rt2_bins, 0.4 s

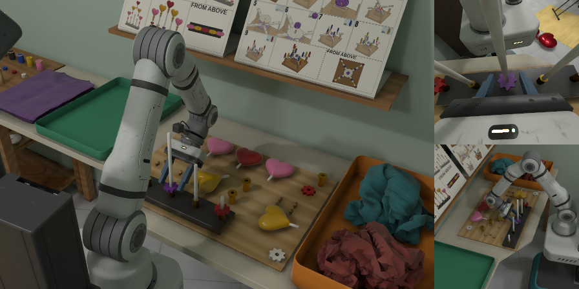R 364 33 855, -74 9 -66, 13 99 0, 55. Base. Camera -497 -480 1685, 75 33 -57, 41 -91 2

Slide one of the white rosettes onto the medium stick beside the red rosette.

0 138 124 136 128 128 130 128 128 128 128
